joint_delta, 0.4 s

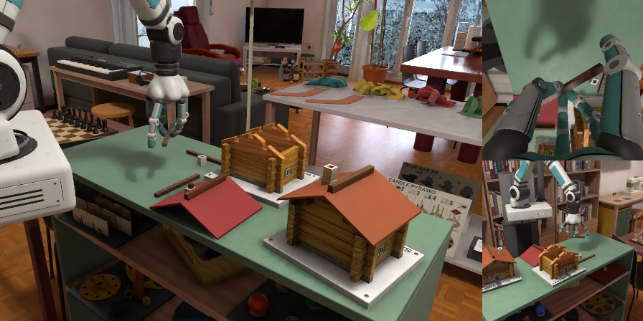R joints -33 23 114 1 42 63, 460 264 118, 0 1 -100, 86 -50 -1, 7, tips 0 -12 146, 89 -29 145, 7 10 145, -6 9 146, -89 -29 145. Torso joints 722. Base. Camera 87 -694 470, 49 78 -39, 85 -52 3

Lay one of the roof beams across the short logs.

R605514434494554532493t500517489i500500500m496488493r504487492l500500500 B500500500
